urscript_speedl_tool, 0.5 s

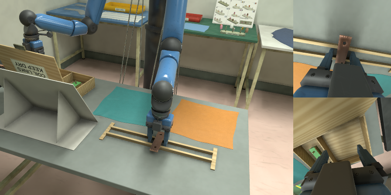R -532 527 1179, 0 100 0, -81 0 59, 94. L 77 649 764, 0 100 0, -95 0 31, 54. Base. Camera 672, 3 51 86, 100 -5 0

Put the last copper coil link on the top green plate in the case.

speedl(in_tool([0.000, 0.000, 0.000, 0.00, 0.00, 0.00]), a=5) # right
rq_move(0) # right
speedl(in_tool([0.001, 0.000, 0.001, 0.00, 0.00, 0.00]), a=5) # left
rq_move(195) # left
set_base([0.000, 0.000, 0.000])
